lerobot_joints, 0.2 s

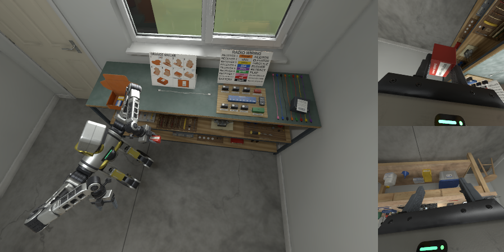R joints 152 43 -113 119 -70 107 -63, 356 -243 203, 30 -44 -85, 82 58 -1, 80. L joints 169 47 -130 123 -65 86 -97, 358 238 203, 42 20 -88, -43 90 0, 41. Torso joints 270. Base. Camera 805 22 1233, -25 36 -90, 87 49 -5
{"right_j1.pos": 151.8, "right_j2.pos": 42.7, "right_j3.pos": -113.5, "right_j4.pos": 118.7, "right_j5.pos": -70.2, "right_j6.pos": 106.5, "right_j7.pos": -62.9, "right_grip.pos": 73, "left_j1.pos": 169.5, "left_j2.pos": 47.2, "left_j3.pos": -130.0, "left_j4.pos": 122.9, "left_j5.pos": -64.9, "left_j6.pos": 86.4, "left_j7.pos": -97.1, "left_grip.pos": 38, "t1.pos": 270.1, "forward.pos": 0.0, "left.pos": 0.0, "turn_left.pos": 0.0}

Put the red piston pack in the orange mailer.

{"right_j1.pos": 151.8, "right_j2.pos": 42.6, "right_j3.pos": -113.4, "right_j4.pos": 118.7, "right_j5.pos": -70.2, "right_j6.pos": 106.5, "right_j7.pos": -62.9, "right_grip.pos": 73, "left_j1.pos": 169.6, "left_j2.pos": 47.4, "left_j3.pos": -130.0, "left_j4.pos": 123.1, "left_j5.pos": -64.9, "left_j6.pos": 86.5, "left_j7.pos": -97.1, "left_grip.pos": 35, "t1.pos": 270.1, "forward.pos": -0.9, "left.pos": 0.0, "turn_left.pos": 4.0}
